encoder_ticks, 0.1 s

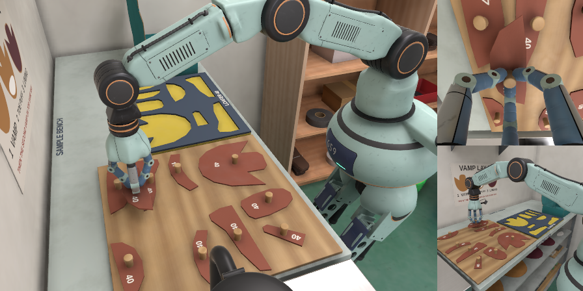R joints -7 56 49 -1 68 -143, 660 77 74, 0 -1 -100, -87 50 -1, 10, tips 0 -14 145, 11 6 145, -11 6 145. Torso joints 288. Base. Camera 647 712 621, -23 -78 -59, -96 28 -1
1973,2686,2604,2034,2821,419,10,0,-14,145,11,6,145,-11,6,145,288,0,0,2048

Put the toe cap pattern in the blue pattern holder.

1979,2675,2623,2034,2814,441,0,0,-4,140,-4,-2,136,4,-2,136,288,0,0,2048
